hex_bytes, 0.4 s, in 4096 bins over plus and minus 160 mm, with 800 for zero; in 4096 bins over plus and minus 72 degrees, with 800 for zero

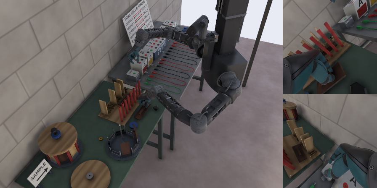R -122 1235 1581, 19 94 -30, -97 22 8, 13, tips 15 27 125, 15 66 126, 6 43 74, -10 40 66. L -60 1384 1255, -6 100 -7, 83 1 -56, 3, tips 15 -31 124, 16 -54 125, 6 -44 68, -10 -40 60. Base. Camera 1434, -4 71 70, 100 6 0

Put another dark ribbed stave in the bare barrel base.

800800800800800800DDC8008008008008008008008008008008008006CF7FA5357F3678806FFF8088158068037EA80E8017F27F08007F37FD800800800
